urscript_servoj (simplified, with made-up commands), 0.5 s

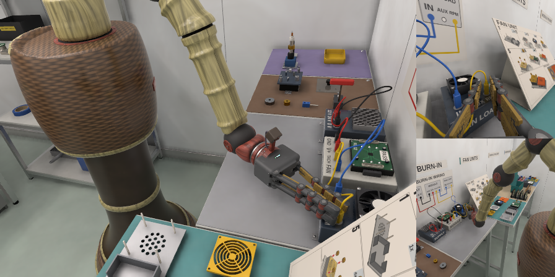R joints 39 54 73 33 -158 68 -8, 577 -563 77, 51 -86 -6, -86 -51 2, 21. Torso joints 427. Base. Camera 350 -932 541, 1 81 -58, 99 -8 -10
servoj([0.6769, 0.9368, 1.2747, 0.5812, -2.7554, 1.1901, -0.1423])
rq_move(214)
set_torso([0.427])
set_base([0.000, 0.000, 0.0000])

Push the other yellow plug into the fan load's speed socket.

servoj([0.6504, 0.8544, 1.3507, 0.6496, -2.7358, 1.2486, -0.1252])
rq_move(137)
set_base([0.000, 0.000, -0.0001])
